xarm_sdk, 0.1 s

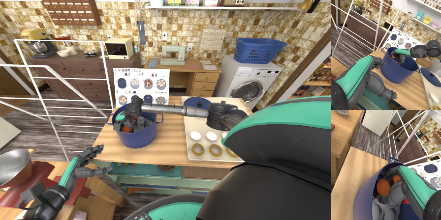R 511 -62 106, 2 -4 -100, 86 51 0, 50, tips 15 12 125, 25 77 126, 6 77 125, -10 42 56, -22 41 51. L 356 57 174, 13 -87 -47, -99 -14 -1, 90, tips 15 6 124, 21 -99 126, 4 -100 125, -12 -100 122, -28 -100 105. Base. Head -32 42. Camera 77 -44 599, 62 -39 -68, -52 -85 1
right.set_servo_cartesian([511.1, -62.0, 106.2, 180.0, 2.6, 120.6])
right.set_gripper_position(444)
right.move_thumb(15.1, 12.2, 124.6)
right.move_index(24.7, 77.4, 125.5)
right.move_middle(6.1, 77.3, 125.3)
right.move_ring(-10.0, 42.3, 56.2)
right.move_little(-21.7, 41.4, 50.9)
left.set_servo_cartesian([355.8, 57.2, 173.7, -178.8, -61.8, -83.2])
left.set_gripper_position(798)
left.move_thumb(15.2, 5.9, 124.0)
left.move_index(21.0, -99.0, 125.6)
left.move_middle(4.1, -99.5, 125.3)
left.move_ring(-12.4, -100.0, 121.6)
left.move_little(-28.0, -99.6, 104.8)
base.move(0.0, 0.0, 0.0)
head.move(-31.5, 42.3)

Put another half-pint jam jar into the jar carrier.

right.set_servo_cartesian([511.2, -62.0, 100.9, 179.9, 2.6, 120.7])
right.set_gripper_position(313)
right.move_thumb(17.1, 42.9, 118.5)
right.move_index(22.9, 63.1, 123.1)
right.move_middle(5.9, 62.0, 121.0)
right.move_ring(-10.5, 41.8, 56.8)
right.move_little(-21.4, 41.4, 50.8)
left.set_servo_cartesian([355.6, 57.4, 173.7, -178.8, -61.8, -83.2])
left.move_thumb(15.4, 5.9, 124.0)
left.move_index(21.0, -99.2, 125.6)
left.move_middle(4.0, -99.7, 125.2)
left.move_ring(-12.5, -99.8, 121.6)
left.move_little(-28.1, -99.3, 104.4)
